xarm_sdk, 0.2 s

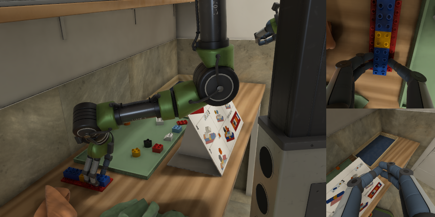R 480 -86 371, 79 26 -56, 27 -96 -6, 0, tips 0 -4 145, 12 4 146, -12 5 146. L 155 527 28, 2 19 -98, 89 -44 -7, 30, tips 0 24 144, 12 -24 146, -12 -23 146. Base. Camera -579 347 544, 93 -4 -38, -6 -100 -4
right.set_servo_cartesian([479.5, -86.5, 371.1, -173.6, -55.7, 10.7])
right.set_gripper_position(0)
right.move_thumb(0.0, -4.0, 144.6)
right.move_index(11.5, 4.4, 146.2)
right.move_middle(-11.5, 5.1, 146.0)
left.set_servo_cartesian([154.8, 527.2, 28.3, -176.0, -10.2, 62.8])
left.set_gripper_position(202)
left.move_thumb(0.0, 23.8, 144.1)
left.move_index(11.5, -23.5, 146.2)
left.move_middle(-11.5, -23.1, 146.3)
base.move(0.0, 0.0, 0.0)

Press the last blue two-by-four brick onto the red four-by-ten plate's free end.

right.set_servo_cartesian([479.7, -86.2, 371.0, -173.5, -55.7, 10.6])
right.move_thumb(0.0, -2.8, 144.2)
right.move_index(11.5, 4.0, 146.1)
right.move_middle(-11.5, 3.7, 145.8)
left.set_servo_cartesian([155.1, 527.8, 43.5, -176.0, -10.2, 62.8])
left.set_gripper_position(257)
left.move_thumb(0.0, 29.3, 144.6)
left.move_index(11.5, -28.6, 146.2)
left.move_middle(-11.5, -28.6, 146.3)
